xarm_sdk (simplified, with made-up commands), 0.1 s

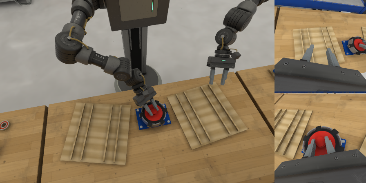R 659 -32 85, 65 37 -67, 50 -87 0, 31. L 615 291 192, 68 -20 -71, -28 -96 0, 43. Base. Camera 939 -154 833, -48 7 -87, 19 98 -2
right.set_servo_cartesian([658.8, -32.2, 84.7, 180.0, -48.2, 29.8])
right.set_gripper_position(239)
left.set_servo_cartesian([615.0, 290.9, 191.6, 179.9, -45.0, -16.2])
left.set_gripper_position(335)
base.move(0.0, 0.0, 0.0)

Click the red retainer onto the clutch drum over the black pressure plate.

right.set_servo_cartesian([659.0, -32.0, 67.2, 179.7, -47.3, 30.1])
right.set_gripper_position(1)
left.set_servo_cartesian([616.9, 291.4, 190.2, 179.8, -44.9, -16.1])
